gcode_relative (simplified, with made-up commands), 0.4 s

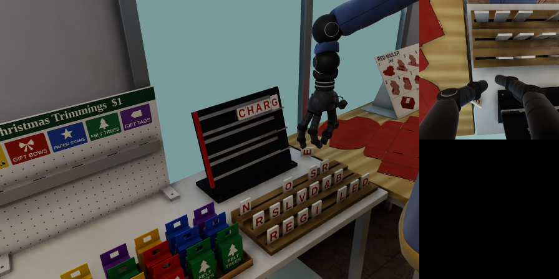R 599 -436 106, -3 6 -100, 25 97 5, 33, tips 0 -14 176, 15 21 178, -15 63 178. Camera 78 490 627, 69 -58 -43, -67 -74 -9

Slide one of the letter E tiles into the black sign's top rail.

G91 G1 X18.2 Y-18.0 Z-2.8 A-0.9 B0.4 C-16.6 S33.2
